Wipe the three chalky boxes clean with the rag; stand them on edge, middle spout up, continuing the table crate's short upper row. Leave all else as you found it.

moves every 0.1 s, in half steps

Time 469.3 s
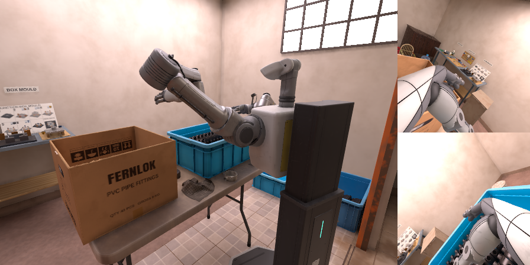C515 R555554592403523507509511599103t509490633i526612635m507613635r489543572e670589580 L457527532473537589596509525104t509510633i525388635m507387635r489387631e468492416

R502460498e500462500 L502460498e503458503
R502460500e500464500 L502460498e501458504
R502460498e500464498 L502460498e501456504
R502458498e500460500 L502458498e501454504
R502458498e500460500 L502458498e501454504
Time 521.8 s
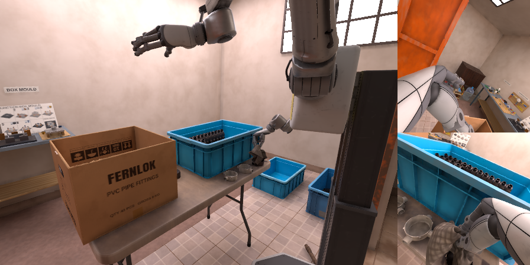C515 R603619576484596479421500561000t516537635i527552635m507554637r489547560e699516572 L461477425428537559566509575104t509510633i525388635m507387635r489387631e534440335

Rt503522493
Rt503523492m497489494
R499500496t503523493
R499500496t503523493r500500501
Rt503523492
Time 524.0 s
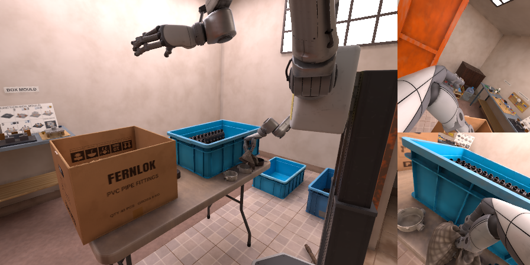C515 R581622557484597480421500561000t516536636i526552635m509554637r489547560e684534576 L461477425428537559566509575104t509510633i525388635m507387635r489387631e534440335

R469552470t504531488i495488495m496486492
R489568488t504533487i494488495m496484491
R501572496500500500500t505536484i494486493m497482489
R504564499t505539482i494483492m498481488
R502550500t505541481e492530481
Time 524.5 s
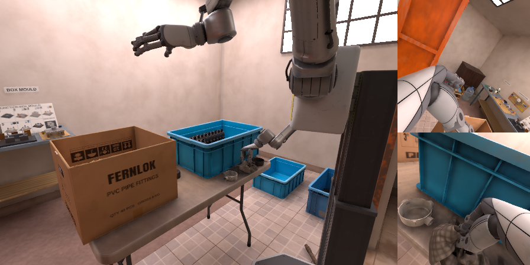C515 R576639553485597480421500561000t516537636i525552635m507554637r489547560e680551569 L462477425428537559566509575104t509510633i525388635m507387635r489387631e534440335

R502536500t505537484i495484492m497482489
R502530500t504533486i495486494m498484491
R502526500t503525491i496490496m499488493r500500499
R502514500t503522492i498490496m498489494
Rt503522492
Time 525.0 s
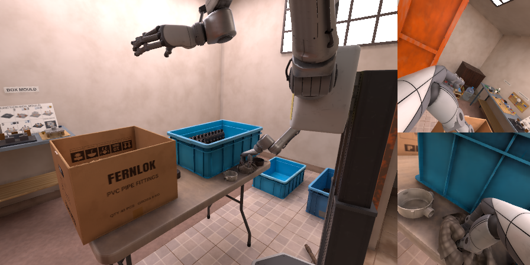C515 R576647553484597480421500561000t516536636i525552635m508554637r489547560e679556565 L461477424428537559566509575104t509510633i525388635m507387635r489387631e534439335

Rt503525492m497488494
Rt503528490i496489496m499487493
R502500502t504533487i495487494m499484491r500500501
R505506513t505536484i494485493m500483490
R502510518t504533486i495485493m502486491
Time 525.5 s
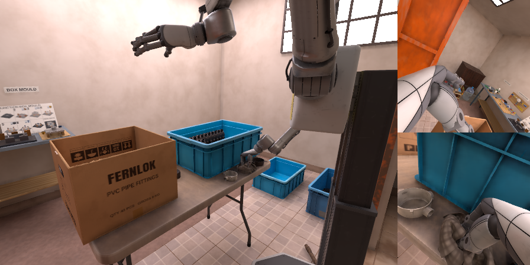C515 R577647554484597480421500561000t516538635i527552635m505552636r489547560e679556566 L461477424428537559566509575104t509510633i525388635m507387635r489387631e534439335

R478510495t503528489i495488495m500487492
R467510470t504532487i495486494m499485491
R508508463t504535485i497482492m499484490
R551506479t505538482i495481491m499482489
R540510522t505539481i495480490
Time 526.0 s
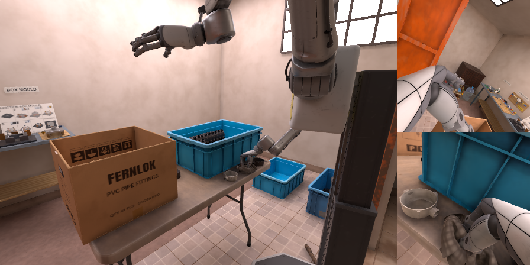C515 R577648550485597480421500561000t516538635i526553635m506553636r489547560e681557563 L461477425428537559566508575104t509510633i525388635m507387635r489387631e534439335

R501516549t505539481i493482491m498481488
R463518518t505539481
R458516474t505539482
R503510458t505539481i492484492m498482489
R549508473t505539481
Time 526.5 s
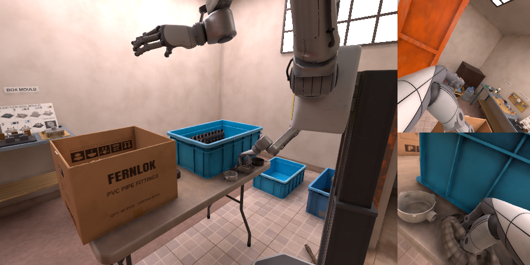C515 R574648551484597480421500561000t516538635i528551635m507554636r489547560e678559563 L461477425428537559566508575104t509510633i525388635m507387635r489387631e534439336

R541512520t505539482
R502516549t505539482
R465518518t505539481
R458516474t505539481
R505512458t505539481
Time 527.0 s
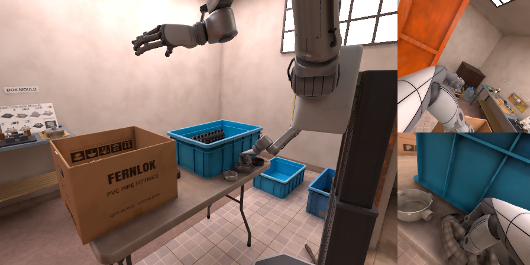C515 R573648553484597481421499561000t516538635i528552635m506553635r489547560e677559564 L462476424428537559566509575104t509510633i525388635m507387635r489387631e534439335

R549510473t505539481
R541512520t505539482
R502516549t505539482
R465520518t505539482
R458518474t505539481
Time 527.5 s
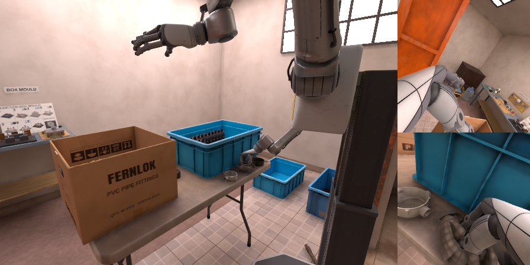C515 R575648555484597481421499561000t516538635i528552635m506553635r489547560e679558563 L462476423428537559566508575104t509510633i525388635m507387635r489387631e534439335

R505512458t505539481
R549510473t505539482
R541514520t505539482
R504518548t505539482
R467520517t505539481
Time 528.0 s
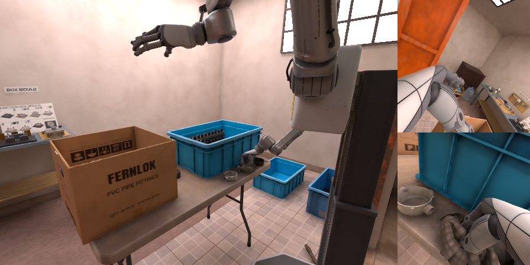C515 R577648554484597480421499561000t516538635i528552635m506553635r489547560e682558562 L462476423428537559566508575104t509510633i525388635m507387635r489387631e534439335

R458516474t505539481
R504512460t505539481
R550510475t505539481
R541512520t505539482
R502518549t505539482
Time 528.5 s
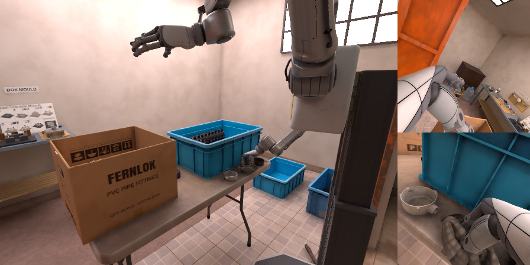C515 R578648552484597480421500561000t516538635i528552635m506553636r489547560e683559560 L461477424428537559566508575104t509510633i525388635m507387635r489387631e534439335

R465520518t505539482
R458518474t505539481
R505512458t505539481
R550510475t505539482
R541514520t505539482
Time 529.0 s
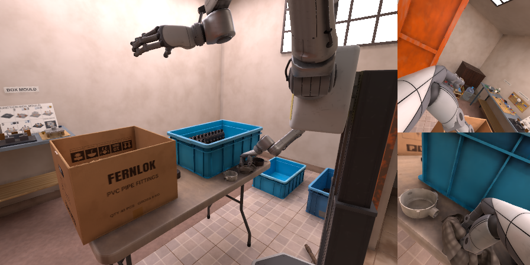C515 R577648550485597480421500561000t516538635i528552635m506554636r489547560e683560559 L460477425428537559566508575104t509510633i525388635m507387635r489387631e534439336

R504518548t505539482
R467520517t505539481
R458518474t505539481
R503512458t505539481
R549510473t505539482
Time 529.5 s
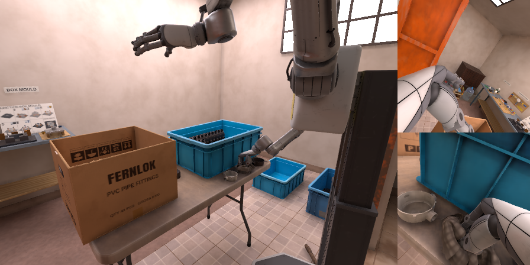C515 R574648551484597480421500561000t516538635i528552635m506554636r489547560e680562559 L461477425428537559566509575104t509510633i525388635m507387635r489387631e534439336

R541514520t505539482
R502518549t505539482
R467520517t505539481
R458518474t505539481
R504514460t505539481
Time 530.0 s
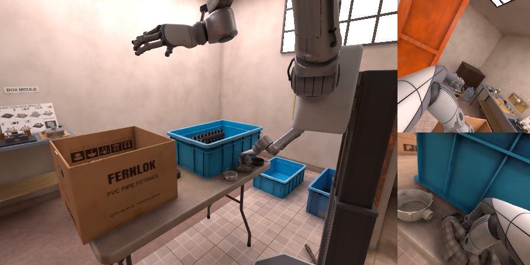C515 R573648552484597481421499561000t516538635i528552635m506553635r489547560e679562559 L462476424428537559566509575104t509510633i525388635m507387635r489387631e534439335

R550510475t505539482
R541514520t505539482
R504518548t505539482
R467520517t505539481
R458518474t505539481
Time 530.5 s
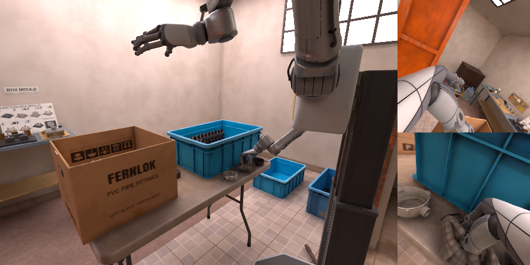C515 R575648554484597480421499561000t516538635i528552635m506553635r489547560e681561559 L462476423428537559566508575104t509510633i525388635m507387635r489387631e534439335

R504514460t505539482
R550512475t505539482
R541514518t505539482
R504518548t505539482
R467520517t505539481
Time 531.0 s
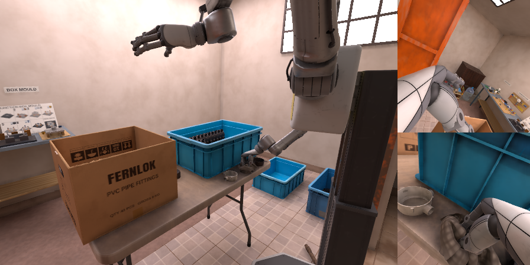C515 R577648554484597480421499561000t516538635i528552635m506553635r489547560e684561558 L462476423428537559566508575104t509510633i525388635m507387635r489387631e534439335

R458518474t505539481
R505514458t505539482
R550512475t505539482
R541514520t505539482
R504518548t505539482
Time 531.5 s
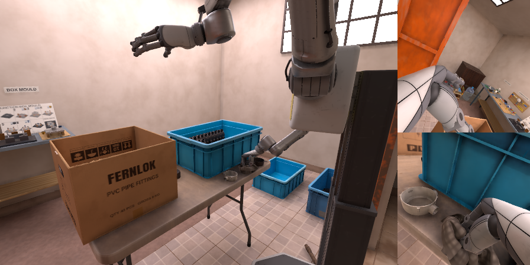C515 R578648551484597480421500561000t516538635i528552635m506553636r489547560e685562556 L461477424428537559566508575104t509510633i525388635m507387635r489387631e534439335

R467520519t505539481
R458518474t505539481
R504512460t505539481
R549510473t505539482
R541514520t505539482
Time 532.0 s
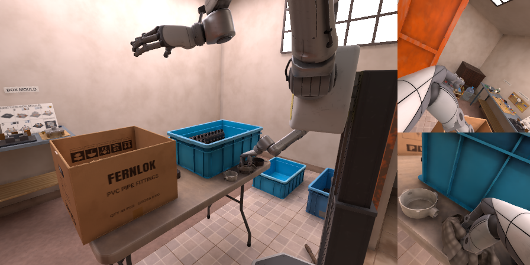C515 R577648550485597480421500561000t516539635i528552635m506554636r489547560e685563555 L461477425428537559566508575104t509510633i525388635m507387635r489387631e534439336

R504518548t505539482
R474520520t505539481
R467518481t505539481
R489514478t505539482
R516512490t505539482
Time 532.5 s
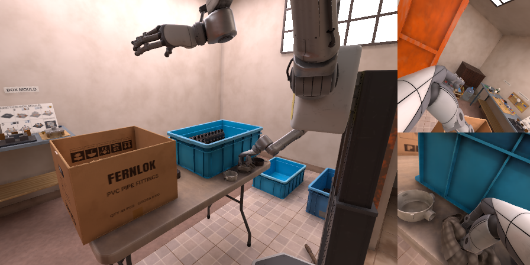C515 R574648552484597480421500561000t516538635i528552635m506554636r489547560e682564556 L461477424428537559566509575104t509510633i525388635m507387635r489387631e534439336

R522512497t505539482
Rt505539482
Rt505539482
Rt505539482
Rt505539482
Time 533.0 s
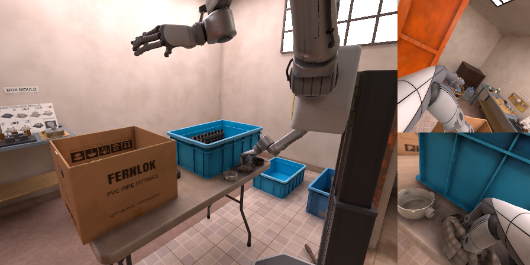C515 R575648552484597480421500561000t516539635i528552635m506554636r489547560e683563556 L461477424428537559566508575104t509510633i525388635m507387635r489387631e534439335

R508514507t505539482
R513514520t505539481
R501516514t505539481
R473518488t505539481
R483514469t505539481
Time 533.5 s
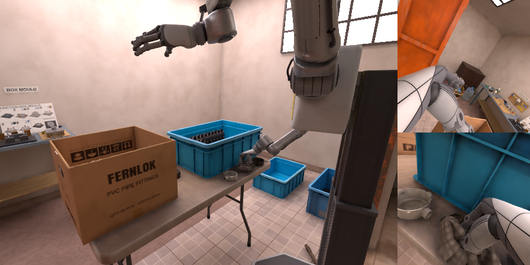C515 R574648553484597481421499561000t516538635i528552635m506553635r489547560e682564556 L462476424428537559566508575104t509510633i525388635m507387635r489387631e534439335

R533510464t505539481
R552512493t505539482
R525516542t505539482
R489520543t505539482
R458520497t505539481
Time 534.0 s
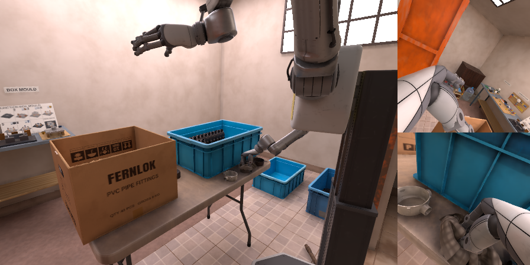C515 R577648555484597480421499561000t516538635i528552635m506553635r489547560e684562556 L462476423428537559566508575104t509510633i525388635m507387635r489387631e534439335

R474516465t505539481
R530512461t505539482
R553512490t505539481
R527516539t505539482
R493520542t505539482
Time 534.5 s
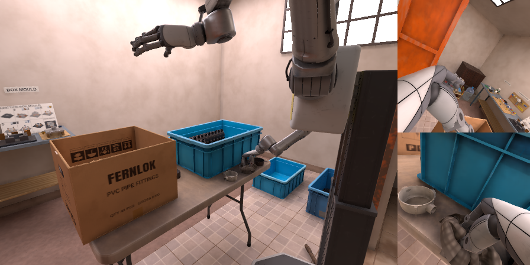C515 R579648553484597480421500561000t516538635i528552635m506553635r489547560e686563554 L461477424428537559566508575104t509510633i525388635m507387635r489387631e534439335

R467520501t505539481
R474516475t505539481
R503512485t505539482
R520512498t505539481
R518512498t505539482
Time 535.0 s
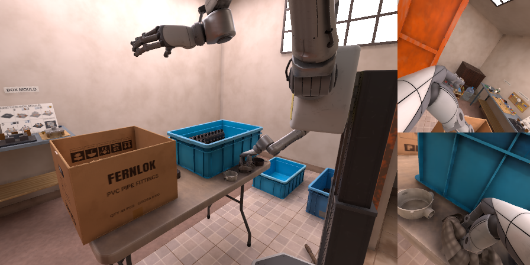C515 R576648553484597480421500561000t516539635i528552635m506554636r489547560e684564554 L461477424428537559566508575104t509510633i525388635m507387635r489387631e534439335

Rt505539481
R508512498t505539481
Rt505539481
Rt505539481
Rt505539481
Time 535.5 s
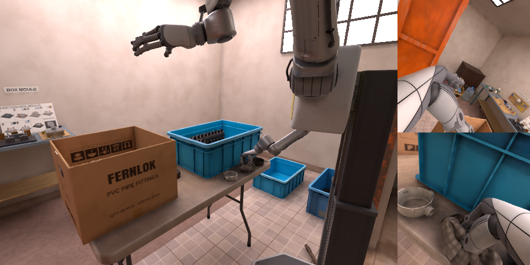C515 R577648553484597480421500561000t516539635i528552635m506553636r489547560e685564554 L461477424428537559566508575104t509510633i525388635m507387635r489387631e534439335

Rt505539481
Rt505539481
R502498500t505539481
R502490500t505539481
R502480500t505539482
R504458499t504533486i493486494m498483491r500500499
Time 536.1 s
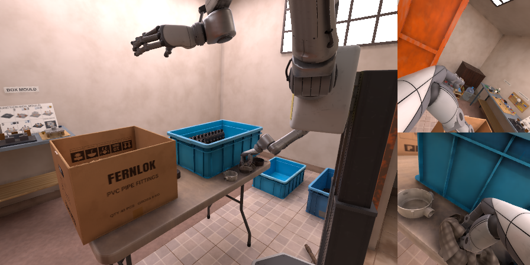C515 R577646553485597480421500561000t516539635i528552635m506554636r489547560e686562555 L461477425428537559566509575104t509510633i525388635m507387635r489387631e534439335

R502438498t503525491i495490496m499487494
R502424498t503522492i495491496m499488494
R500418500t503526490i494490496m498486493e505450540
R500422500t504530488i494488495m497485491e503450540
R500430498t504534486i494487494m498483490e501458533
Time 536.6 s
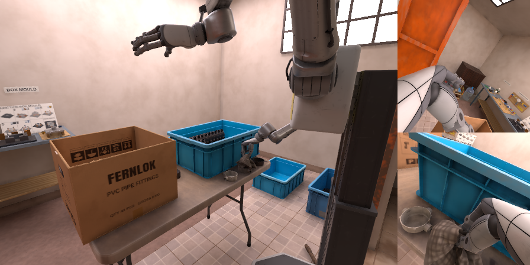C515 R577626553484597480421500561000t516538635i528551635m504552636r489547559e688551563 L461477424428537559566509575104t509510633i525388635m507387635r489387631e534439335

R492452492t505536483i493486493m500484489r500500501
R487476487t505539481i494482491m499482488
R489490488t505538483m498483489
Rt504530488i497486494m499486492r500500499
R500498498498498500500t502521493i497490496m499490494
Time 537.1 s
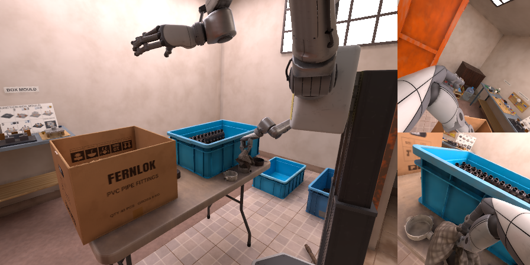C515 R575619551485597480421500561000t516538635i527553635m506553637r489547560e686549566 L461477424428537559566509575104t509510633i525388635m507387635r489387631e534439335

R502500500t502521493
R502500500500500500500t502521493
Rt502521493r500500501
Rt502521493
Rt502521493
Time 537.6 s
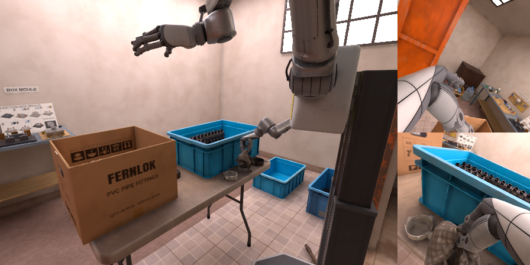C515 R575619551485597479421500561000t516538635i527553635m506553636r489547560e686549566 L461477425428537559566509575104t509510633i525388635m507387635r489387631e534439335

Rt502521493
Rt502521493
Rt502521493
Rt502521493
Rt502521493
Rt502521493
Rt502521493
Rt502521493
Rt502521493
Rt502521493
Rt502521493
Rt502521493
Rt502521493
Rt502521493
Rt502521493
Rt502521493
Rt502521493
Rt502521493
Rt502521493
Rt502521493
Rt502521493
Rt502521493
Rt502521493
Rt502521493
Rt502521493
Rt502521493
Rt502521493
Rt502521493
Rt502521493
Rt502521493
Rt502521493
Rt502521493
Rt502521493
Rt502521493
Rt502521493
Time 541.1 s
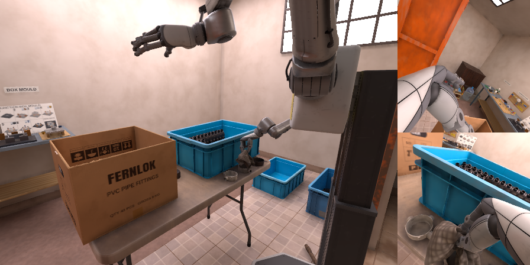C515 R575619551485597479421500561000t516538635i527553635m506553636r489547560e686549566 L461477425428537559566509575104t509510633i525388635m507387635r489387631e534439335

R504504501t502521493
R508520510t502521493
R511538514t502521493
R508558508t502521493
R503572503t502521493
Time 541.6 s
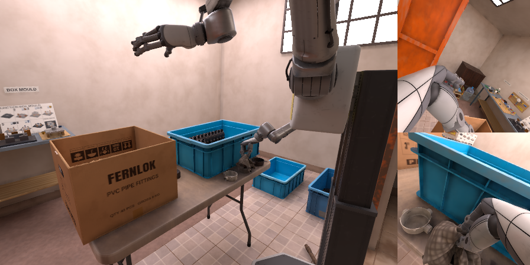C515 R576630553485597479420501561000t516538635i527553635m506553636r489547560e687552563 L461477425428537559566509575104t509510633i525388635m507387635r489387631e534439335

R502574500t503522492m500489494e491544469
R502564498t503526490i495488495m500487493e492536473
R502548498t504530488i495487494m499485492e493528477
R502536500t504530488e494522481
R502532500t502521493i496491496m503492495r500500499e495520485
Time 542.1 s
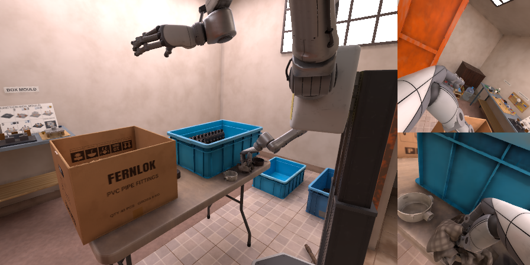C515 R576645553485597479421501561000t517539635i529552635m505552636r489547560e685561556 L461477425428537559566509575104t509510633i525388635m507387635r489387631e534439335

R502524498t502520493e495516487
R502512500t502520493e496508493
Rt502520493e498502498
Rt502520493r500500501
Rt502520493
Rt502520493
Rt502520493
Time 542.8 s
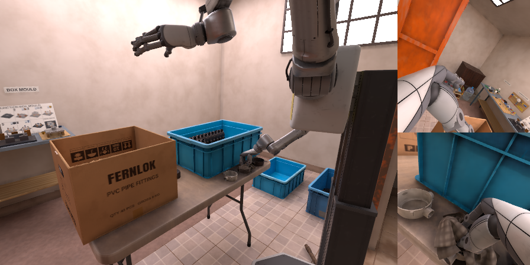C515 R576647553485597479421500561000t516539635i528553635m509555637r489547560e685563554 L461477424428537559566509575104t509510633i525388635m507387635r489387631e534439335

R504504509t502520493
R506510519t502520493
R486512501t502522493i495490496m496488494
R464514475500502500500t503526490i494488495m496486492
R494512462t504529488i494486494m497485491
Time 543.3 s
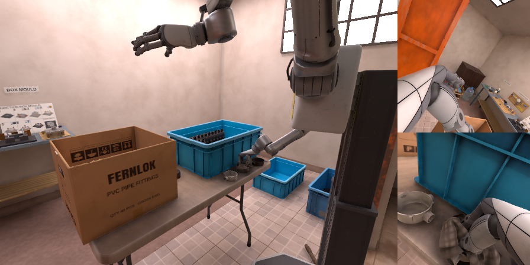C515 R572648552483597480421499561000t516539635i526553636m506553636r489547560e682566554 L462477424428537559566509575104t509510633i525388635m507387635r489387631e534439335

R546510467t504533486i494484493m499485491
R548512506t504535484i493483492m499483490
R515516550t505538482i492483492m498481489
R474520530t505539481
R453518484t505539481
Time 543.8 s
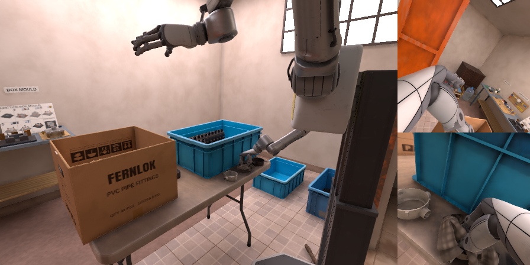C515 R574648554484597480421499561000t516539635i526553635m507552635r489547560e684564554 L462476424428537559566508575104t509510633i525388635m507387635r489387631e534439335

R489514459t505539481
R545510463t505539481i493482491
R550512503t505538481
R517516548t505538482
R476520532t505538482
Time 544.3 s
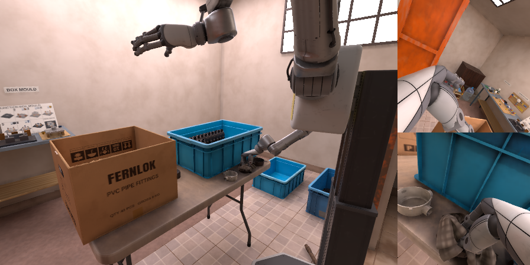C515 R577648555484597480421499561000t517539635i527552635m507553636r489547560e686564552 L462476423428537559566508575104t509510633i525388635m507387635r489387631e534439335

R453518484t505538482
R487514460t505538482i492483492
R543510464t505538482
R548512504t505538482
R517516548t505538482
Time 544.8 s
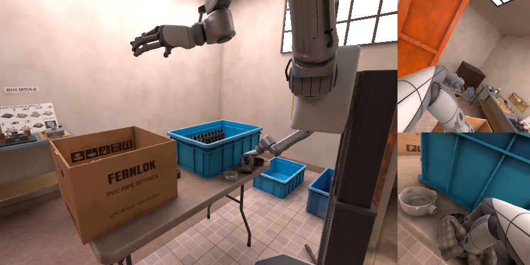C515 R578648552484597480421500561000t517539635i528552635m507553636r489547560e688566549 L461477424428537559566508575104t509510633i525388635m507387635r489387631e534439335

R476520532t505538482
R453518484t505539482
R489514459t505539481
R543510464t505539481
R548512504t505539482
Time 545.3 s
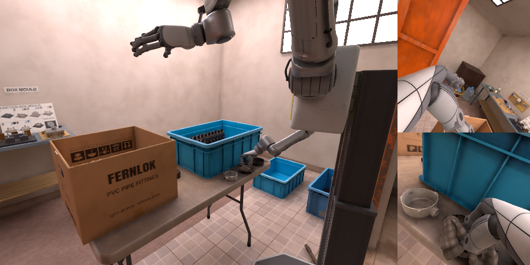C515 R577648549484597480421500561000t517539635i528552635m507553636r489547560e687567549 L461477425428537559566508575104t509510633i525388635m507387635r489387631e534439336

R515516548t505539482
R476520532t505539482
R454520486t505539481
R489514459t505539481
R543512464t505539481
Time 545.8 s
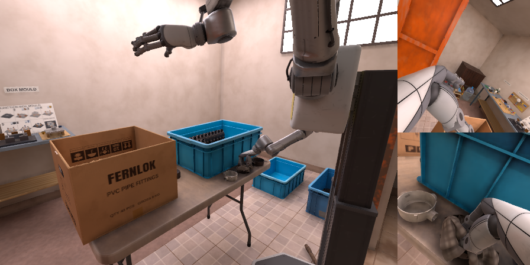C515 R574648550484597480421500561000t517539635i528552635m507553636r489547560e684568549 L461477425428537559566508575104t509510633i525388635m507387635r489387631e534439336

R548512506t505539482
R517516548t505539482
R476520532t505539482
R451518484t505539481
R487514460t505539481
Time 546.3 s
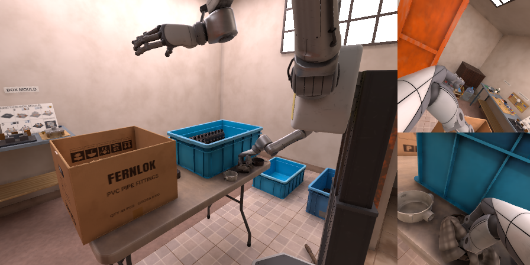C515 R572648552484597480421499561000t516538635i528552635m507552636r489547560e683568550 L462476424428537559566509575104t509510633i525388635m507387635r489387631e534439335

R543512464t505539481
R548514506t505539482
R517516548t505539482
R476520532t505539481
R453520484t505539481
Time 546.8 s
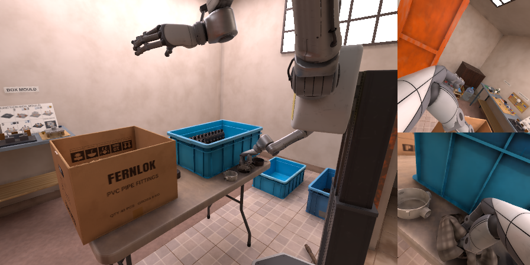C515 R574648554484597480421499561000t516538635i528552635m507552635r489547560e685567550 L462476424428537559566508575104t509510633i525388635m507387635r489387631e534439335

R489514459t505539481
R543510464t505539481
R548512506t505539482
R517518550t505539482
R483520532t505539482
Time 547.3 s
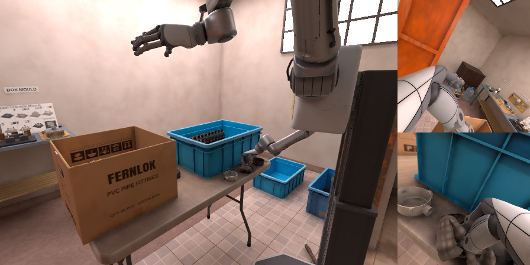C515 R577648555484597480421499561000t516538635i528552635m507552636r489547560e687566548 L462476423428537559566508575104t509510633i525388635m507387635r489387631e534439335

R464520487t505539481
R480516474t505539481
R512512487t505539481
R522512497t505539481
Rt505539482
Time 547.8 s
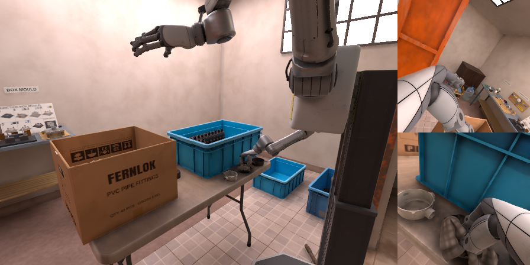C515 R575648552484597480421500561000t516539635i528552635m507553636r489547560e686568548 L461477424428537559566508575104t509510633i525388635m507387635r489387631e534439336

Rt505539482
Rt505539482
Rt505539481
Rt505539481
R502496500500500500500t505539481
